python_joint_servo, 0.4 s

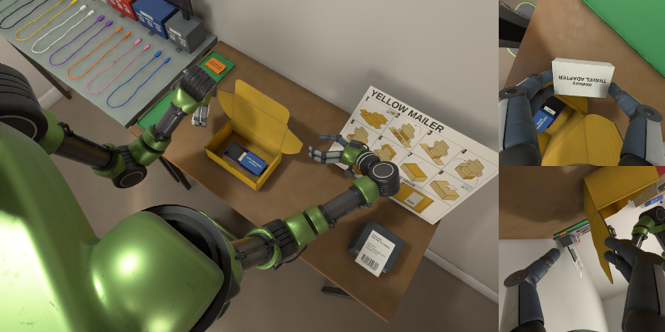R joints 24 20 82 59 -86 -161, 584 -220 944, -13 93 -35, -94 0 34, 65, tips 0 -42 145, 12 41 147, -12 41 146. L joints -18 5 122 -32 -105 -148, 457 165 928, -15 8 -99, 85 52 -9, 75, tips 0 46 145, 12 -46 147, -12 -46 147. Torso joints 607. Base. Camera 135 -301 1757, 29 24 -93, 61 -79 -2
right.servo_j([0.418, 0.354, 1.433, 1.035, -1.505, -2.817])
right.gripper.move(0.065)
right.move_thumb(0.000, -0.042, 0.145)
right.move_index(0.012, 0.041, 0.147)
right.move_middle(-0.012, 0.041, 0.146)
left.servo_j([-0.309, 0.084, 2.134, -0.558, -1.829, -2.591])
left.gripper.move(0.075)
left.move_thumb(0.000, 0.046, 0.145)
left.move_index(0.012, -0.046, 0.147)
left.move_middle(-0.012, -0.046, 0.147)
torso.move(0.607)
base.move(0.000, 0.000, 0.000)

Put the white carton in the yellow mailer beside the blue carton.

right.servo_j([0.418, 0.354, 1.431, 1.036, -1.504, -2.818])
right.gripper.move(0.066)
right.move_thumb(0.000, -0.042, 0.146)
left.servo_j([-0.543, 0.019, 2.159, -0.395, -1.613, -2.695])
left.gripper.move(0.060)
left.move_thumb(0.000, 0.032, 0.144)
left.move_index(0.012, -0.034, 0.147)
left.move_middle(-0.012, -0.033, 0.146)
